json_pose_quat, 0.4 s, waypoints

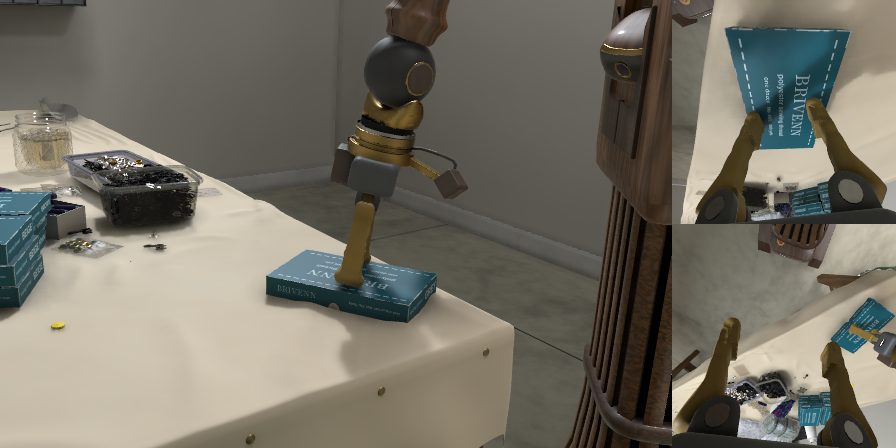R 430 0 236, 0 0 -100, 0 100 0, 100. L 451 259 40, 18 0 -98, -1 100 0, 55. Camera 360 976 310, 15 -94 -30, -99 -17 3
{"right": {"position": [0.430, 0.000, 0.236], "rotation": [0.001, 0.000, -1.000, 0.000], "gripper": 0.100}, "left": {"position": [0.451, 0.259, 0.040], "rotation": [0.089, -0.007, 0.996, 0.001], "gripper": 0.055}}

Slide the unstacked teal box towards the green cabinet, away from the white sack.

{"right": {"position": [0.430, 0.001, 0.237]}, "left": {"position": [0.447, 0.261, 0.048], "rotation": [0.084, -0.008, 0.996, 0.002]}}
